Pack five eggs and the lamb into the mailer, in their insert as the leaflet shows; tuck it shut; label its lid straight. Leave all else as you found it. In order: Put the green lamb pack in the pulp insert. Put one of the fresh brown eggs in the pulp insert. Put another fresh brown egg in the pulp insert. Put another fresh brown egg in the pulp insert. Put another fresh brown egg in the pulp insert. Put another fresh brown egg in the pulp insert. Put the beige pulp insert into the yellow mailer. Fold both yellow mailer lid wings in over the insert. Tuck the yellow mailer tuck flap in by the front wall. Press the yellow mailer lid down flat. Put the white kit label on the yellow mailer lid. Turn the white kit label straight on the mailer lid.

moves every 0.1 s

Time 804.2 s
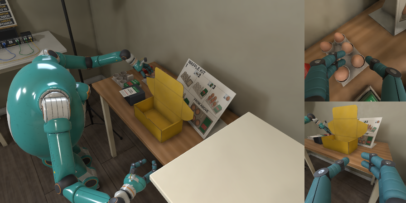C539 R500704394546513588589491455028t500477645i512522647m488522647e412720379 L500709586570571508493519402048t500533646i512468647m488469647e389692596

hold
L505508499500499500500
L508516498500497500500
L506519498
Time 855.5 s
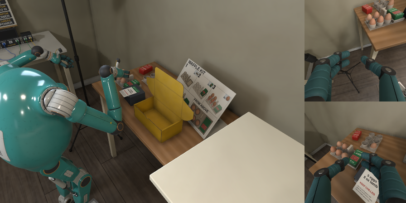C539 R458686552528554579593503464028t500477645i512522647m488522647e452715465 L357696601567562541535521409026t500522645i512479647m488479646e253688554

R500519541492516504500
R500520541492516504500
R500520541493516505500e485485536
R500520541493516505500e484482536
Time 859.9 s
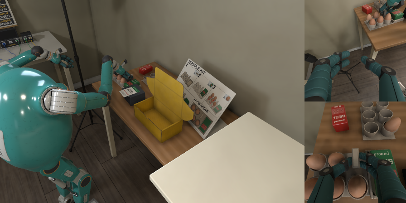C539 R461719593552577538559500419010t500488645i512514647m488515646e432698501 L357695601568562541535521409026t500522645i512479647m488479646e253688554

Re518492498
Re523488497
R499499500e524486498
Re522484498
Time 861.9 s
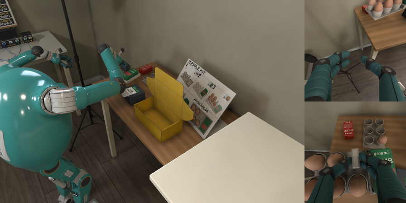C539 R457694590547576544568500427010t500488645i512514646m488515647e457674499 L357695601568562541535521409026t500522645i512479647m488479646e253688554

R492463473499490500500e520490486
R496471463499491500500e526493479
R501482454499492501500e529498470
R504489449499493501500i500476489m500477488e528503464
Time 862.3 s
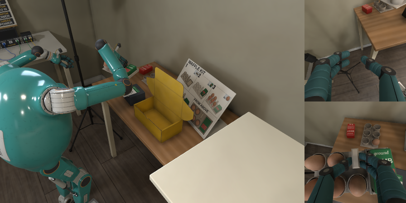C539 R455681575541576551578500437010t500488645i512514646m488515647e467671490 L357696601568562540535521409026t500522645i512479647m488479646e253688554

R506495446499494500500e526507461
R507497446499494500500e524508459
R508497447499495501500e522507457
R511497447499495501500e520505454
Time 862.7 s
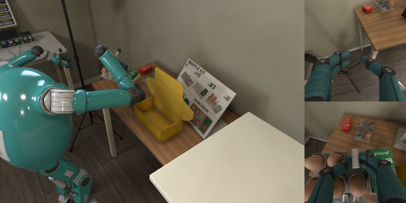C539 R458679553536576554583500445010t500488645i512514646m488515647e478674472 L357695601568562541535521409026t500522645i512479647m488479646e253688554

R516500448499496501500e519504449
R521501451e516502446
R526501454499504501500
R530503457499509500500
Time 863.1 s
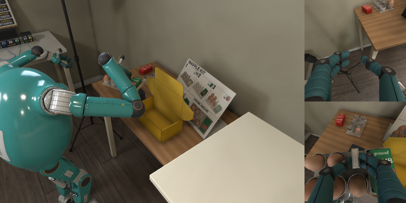C539 R466679531535576555584500446010t500488645i512514646m488515647e484675450 L357695601568561540535521409026t500522645i512479647m488479646e253688554

R534505461499512500500
R538505464499513501500
R539506466499513501500
R540506467499513500500e497496457
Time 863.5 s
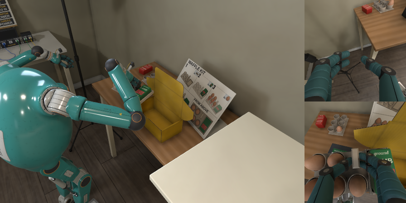C539 R482682515543577547573501432010t500488645i512514646m488515647e485675430 L357696601568562540535521409026t500522645i512479647m488479646e253688554

R539506468499512500500e495495459
R537505469500512500500e493497464
R530504474500510500500e494500473
R522502481499507500500e496500482
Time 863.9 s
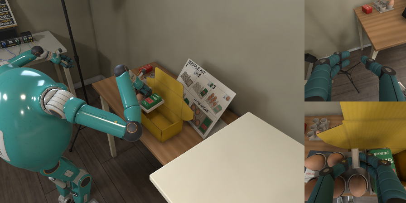C539 R498685502551576540561500421010t500488645i512514646m488515647e482674414 L357696601568562541535521409026t500522645i512479647m488479646e253688553

R512501490499504500500e498499491
hold
Ri500477490m500476488
hold
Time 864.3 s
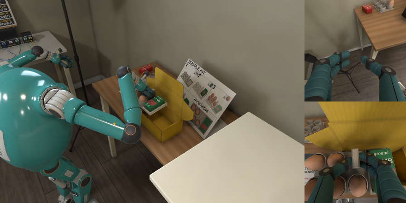C539 R501686500552577537558500419010t500488645i512514646m488515647e481674412 L357696601568562541535521409026t500522645i512479647m488479646e253688554

R501498499
R508498493498500502500
R517499486496501503500
R524499481495501504500
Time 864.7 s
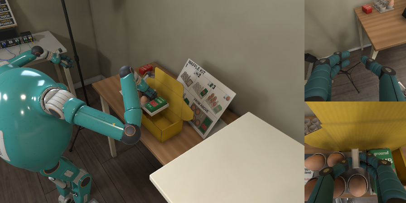C539 R505686497551579535558499419010t500488645i512514646m488515647e481674410 L357696601568562541535521409026t500522645i512479647m488479646e253688554

R526500480495501504500
R524502481496501503500
R519505484498501502500
R514508487
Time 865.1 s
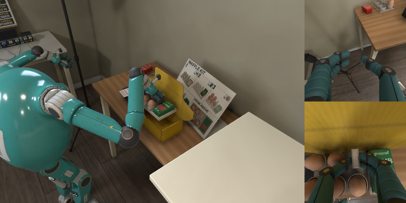C539 R515688489548583530557497418010t500488645i512514646m488515647e479674405 L357696601568562541535521409026t500522645i512479647m488479646e253688554

R510510490
R506511494
R502512497499500500500
R500512500
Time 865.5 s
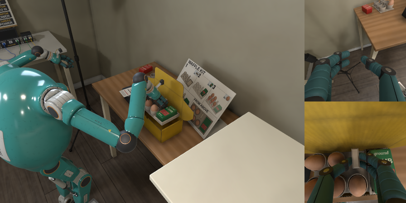C539 R518693486548583530557497418010t500488645i512514646m488515647e477677402 L357696601568562541535521409026t500522645i512479647m488479646e253688554

R499510500
R499506500
hold
R499498500
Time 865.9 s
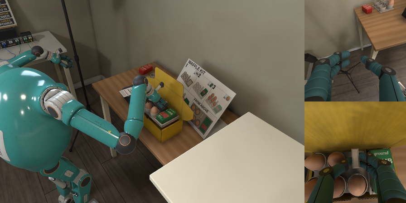C539 R518696486548583530557497418010t500488645i512514646m488515647e476679402 L357695601568562541535521409026t500522645i512479647m488479646e253688554

hold
R499499499
R499508500e498502497
R500518500e496507496
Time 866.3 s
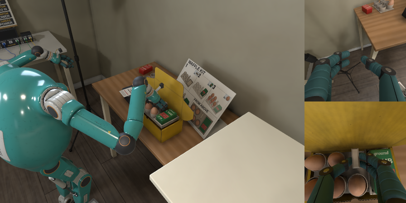C539 R518699486548583530557497418010t500488645i512514646m488515647e476679401 L357695601568562541535521409026t500522645i512479647m488479646e253688554

R500524500e494511495
R499526500e493513496
R499525500e493512496
R499525499e493512495
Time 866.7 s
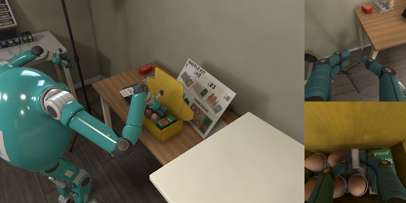C539 R518711486548583530557497418010t500488645i512514646m488515647e473684400 L357696601567562541535521409026t500522645i512479647m488479646e253688554

R499519499e495509497
R499511500e497505499
R499508500e498504499
R499507500e498503499
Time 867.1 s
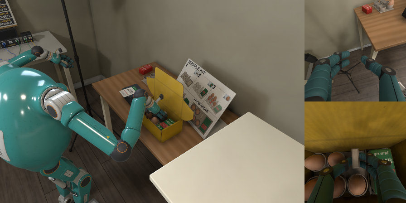C539 R518717486548583530557497418010t500488645i512514646m488515647e471688399 L357696601567562541535521409026t500522645i512479647m488479646e253688554

R500505500e499502500
R500499500t500526485m500475487e500499500
Re501499501
hold
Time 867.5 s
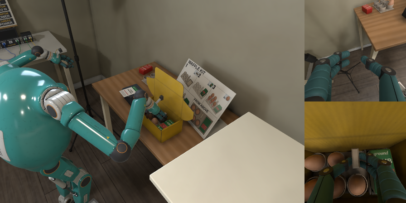C539 R518718486548583530557497418010t500488645i512514646m488514646e471688399 L357696601567562541535521409026t500522645i512479647m488479646e253688554

hold
R500499500
R500501500
R499503500
R499504500
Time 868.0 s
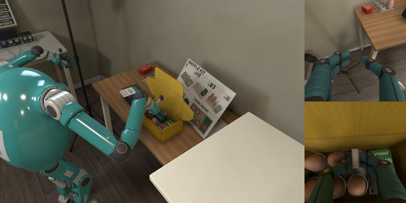C539 R518718486548582530557497418010t500488644i512514646m488515646e470689399 L357695601568562541535521409026t500522645i512479647m488479646e253688554

R500498500
hold
R500499500
hold
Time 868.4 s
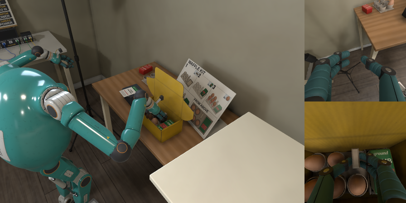C539 R518718486548583530557497418010t500488644i512514646m488515646e471689399 L357696601567562541535521409026t500522645i512479647m488479646e253688554

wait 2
R500500500500500500500t500518491i500485494m500483492
Rt500504498i500496499m500496498
Rt500499500i500501500m500501500
Rt500498500i500502500m500502500
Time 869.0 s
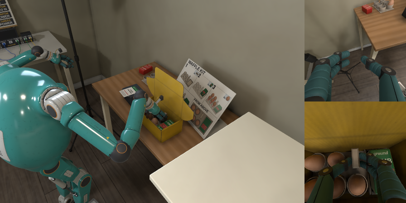C539 R518718486548582530557497418013t500486645i512516647m488516647e470689399 L357695601568562541535521409026t500522645i512479647m488479646e253688554

Rt500497500i500503500m500503500
Rt500495500i500505500m500505500
Rt500493500i500505500
Ri500503500m500503500
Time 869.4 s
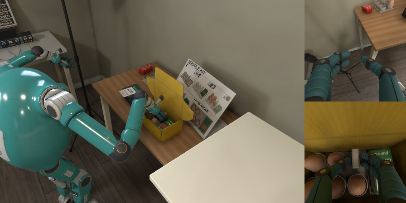C539 R518718486548583530557497418024t500480645i512520647m488521647e471689399 L357696601568562541535521409026t500522645i512479647m488479646e253688554

hold
Rt500499501
R499497500
R499487500
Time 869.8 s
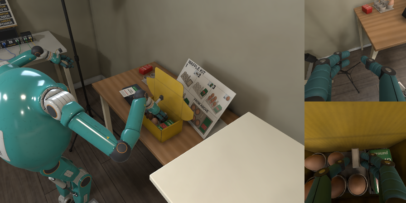C539 R518717486548583530557497418026t500478646i512521647m488521647e471688399 L357696601568562541535521409026t500522645i512479647m488479646e253688554

R500477500
R500471500
R500469500
R500470500
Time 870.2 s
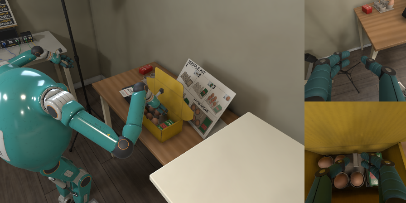C539 R518705486548583530557497418026t500478646i512521647m488521647e474684400 L357696601568562541535521409026t500522645i512479647m488479646e253688554

R500474500
R500485500
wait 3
R500500500
hold
R501500500
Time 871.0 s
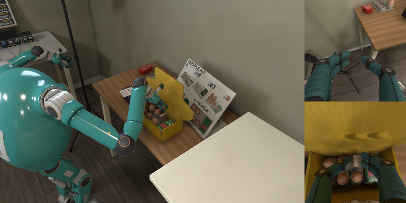C539 R518699486548583530557497418026t500478646i512521647m488521647e475681401 L357696601568562541535521409026t500522645i512479647m488479646e253688554

hold
hold
R492498504502497498500
R483495509504494497500e496504494
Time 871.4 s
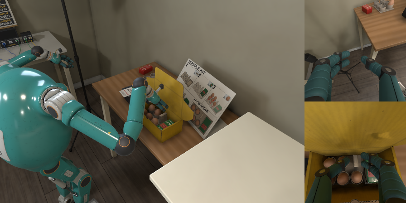C539 R517699487548582531558497419026t500478646i512521647m488521647e475681401 L357696601568562541535521409026t500522645i512479647m488479646e253688554

R475492513506492495500e495505494
R471489516508490494500e494508494
R469489517508488493500
R470490517508489494500
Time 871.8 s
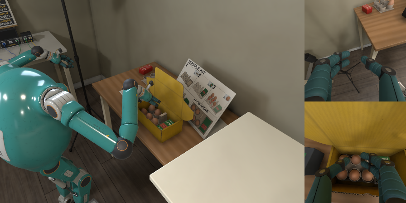C539 R505695493549574546569499428026t500478646i512521647m488521647e473684399 L357696601568562540535521409026t500522645i512479647m488479646e253688554

R475491514507491495500
R482494510505493496500
R490497505
hold
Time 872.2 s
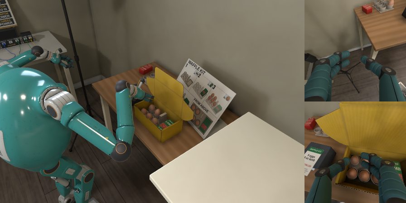C539 R497692498548567556576500435026t500478646i512521647m488521647e471687399 L357695601568562541535521409026t500522645i512479647m488479646e253688554

hold
hold
B500498499
B498494496
B496487491
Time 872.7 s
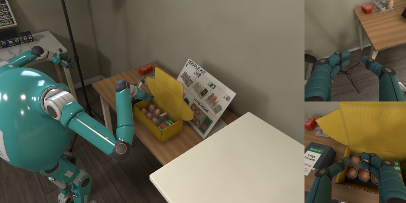C539 R498692497548567556576500435026t500478646i512521647m488521647e472687397 L358696601568562540535521409026t500522645i512479647m488479646e254688553

B495481487
B493475484
B492470481
B491467478
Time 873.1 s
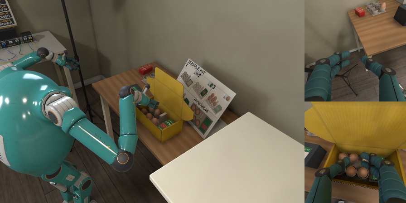C539 R506692482551567554573500431026t500478646i512521647m488521647e475687384 L372696592570562537531521407026t500522645i512479647m488479646e265688550

B490466477
B490466477
B490467478
B491470480
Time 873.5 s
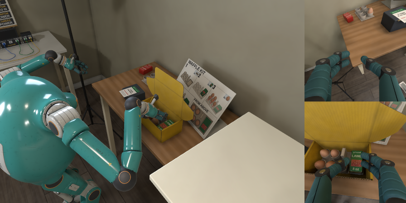C539 R517692459554567550568500427026t500478646i512521647m488521647e479687364 L390695578572562532524521405026t500522645i512479647m488479646e281688544

B493475483
B495480487
B496486490
B498492495
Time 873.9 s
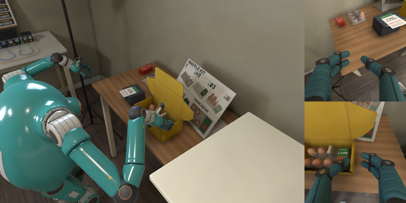C539 R523692445556567548565500424026t500478646i512521647m488521647e481687351 L401695569573562529520521404026t500522645i512479647m488479646e290688540

hold
hold
hold
hold
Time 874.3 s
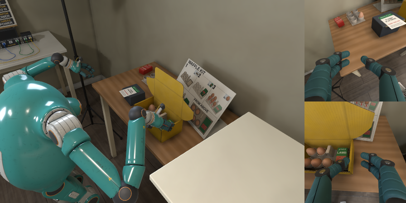C539 R523692445557567548565500424026t500478646i512521647m488521647e481687351 L402696569573562529520521404026t500522645i512479647m488479646e291688539

hold
hold
Re498514508
Re496528517
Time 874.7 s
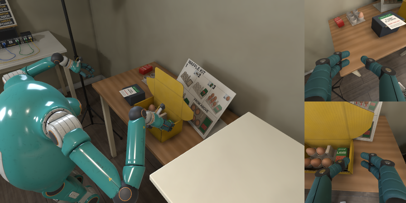C539 R523692444557567548565500424026t500478646i512521647m488521647e481689352 L402695569573562529520521404026t500522645i512479647m488479646e291688539

Re495533522
Re494531524
Re494529526
Re493527527
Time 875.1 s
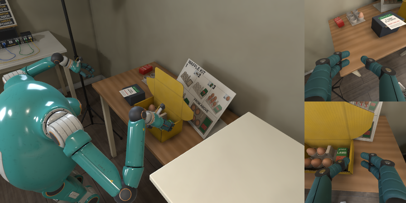C539 R523692444556567548565500424026t500478646i512521647m488521647e478703362 L402695569573562529520521404026t500522645i512479647m488479646e291688539

Re495519521
R501499500
hold
hold
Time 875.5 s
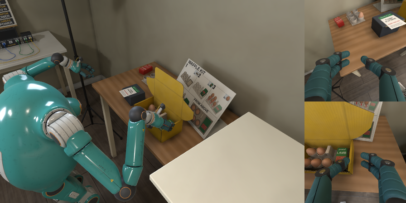C539 R523692444556567548565500424026t500478646i512521647m488521647e477707367 L402695569573562529520521404026t500522645i512479647m488479646e291688539

hold
R504497501500496500500 L513498497499503501500
R510493503499491500500 L527495493498506501500
R517487504499487500500 L540492489498508502500
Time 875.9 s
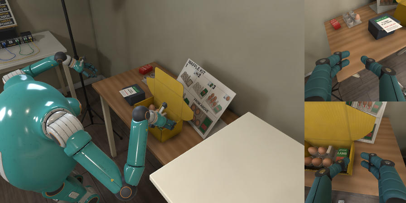C539 R526690445552568552571500430026t500478646i512521647m488521647e478706367 L409694567574563524514520403026t500522645i512479647m488479646e296687543

R522481505499485500500 L547491487497510502500
R524477505500483500500 L550490485496511502500
R525474505500482500500 L550490485496511502500e556500519
R526472505500483500500 L551489485497512502500e558499515
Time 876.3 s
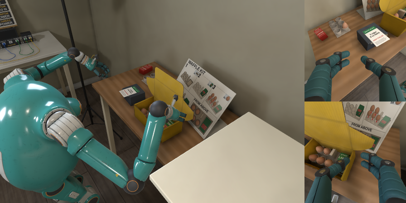C539 R536680448537568563586500450026t500478646i512521647m488521647e486697369 L431690560574566508497515401026t500522645i512479647m488479646e318686553

R525472506499483500500 L551489485497512502500e557496511
R524474506499483500500 L551489485497511502500
R524477505500483500500 L551490485497511502500
R523481505500483500500 L551490485497511502500
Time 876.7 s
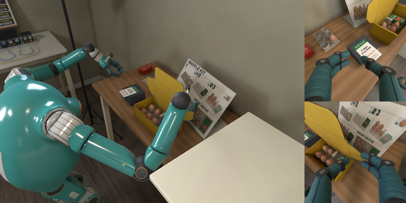C539 R546669450519569570596500474026t500478646i512521647m488521647e495684375 L453685553572569492480510403026t500522645i512479647m488479646e343683557

R522486505499483499500 L551490485497511502500
R520493504499483499500 L552489485496511502500
R517499503499483500500 L552489485496511501500
R513508502499483500500 L550490486497510501500
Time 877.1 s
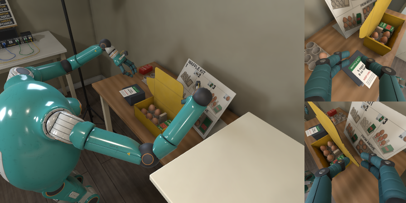C539 R553667452500570571600500499026t500478646i512521647m488521647e501674382 L476681546567570476463504407026t500522645i512479647m488479646e367675554

R510515502500484500500 L548490486498510501500
R506519502500487500500 L540492489498508501500
R503517501499491499500e501495501 L529494492498506501500
R501510501e500496496 L515497497
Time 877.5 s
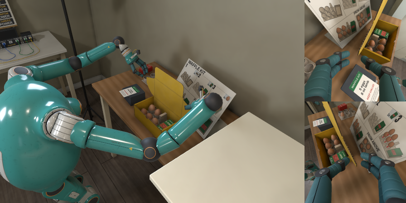C539 R555674453488571570599500517026t500478646i512521647m488521647e503670387 L491678541562571466453500412026t500522645i512479647m488479646e386666546

R500502500500499500500
L500501501
hold
hold
hold
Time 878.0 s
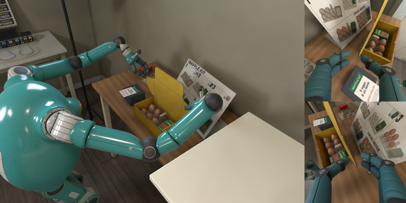C539 R555674453488571570598500517026t500478646i512521647m488521647e503670386 L491678541563571467453500412026t500522645i512479647m488479646e387665545

R499509501 L505503493
R498518502 L511506487
R497521503 L513509484500501500500e511505490
R497517504 L511509486e510506491
